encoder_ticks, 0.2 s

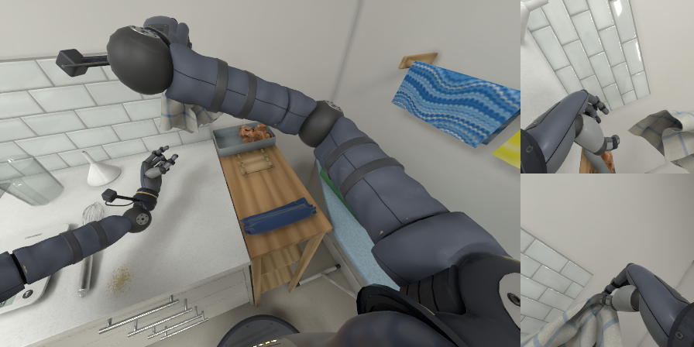R joints 91 9 -65 97 5 -101 65, 637 -3 1322, 73 -14 -67, 66 -12 74, 0, tips 15 41 126, 17 54 126, 6 45 63, -10 43 56, -22 42 51. L joints 68 39 -102 86 107 49 71, 668 93 1060, 39 -85 34, -91 -42 0, 29, tips 15 -16 124, 15 -78 125, 7 -43 74, -10 -41 66, -21 -39 59. Torso joints 730. Base. Head -20 46. Camera 126 -28 1443, 66 -24 -72, -34 -94 0
3081,2151,1310,3153,2102,900,2791,0,15,41,126,17,54,126,6,45,63,-10,43,56,-22,42,51,2817,2491,887,3022,3263,2609,2860,29,15,-16,124,15,-78,125,7,-43,74,-10,-41,66,-21,-39,59,730,0,0,2048,1820,2568

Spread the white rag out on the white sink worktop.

3086,2149,1315,3147,2105,901,2786,0,18,69,114,21,26,113,6,45,63,-10,44,56,-21,41,51,2821,2478,892,3000,3225,2612,2913,25,15,-19,124,15,-75,125,7,-43,74,-10,-40,66,-21,-39,59,730,0,0,2048,1820,2568
